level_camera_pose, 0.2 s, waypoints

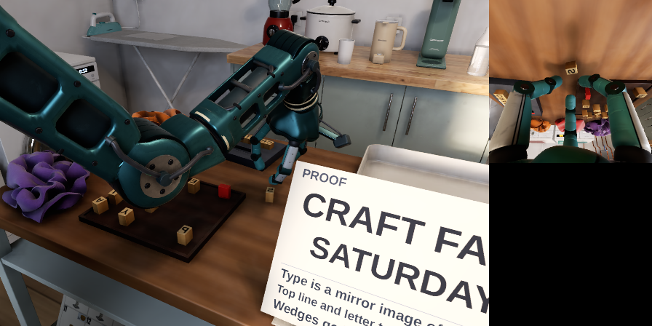R 62 335 603, -28 95 13, -79 -15 -59, 33, tips 0 -25 153, 21 12 153, -21 12 152. Base. Camera 406, 1 47 88, 100 -2 0
R515584401472595513421485441033t500500500i500500500m500500500 B500500500

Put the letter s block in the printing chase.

R515586401472595513421485440033t500499500
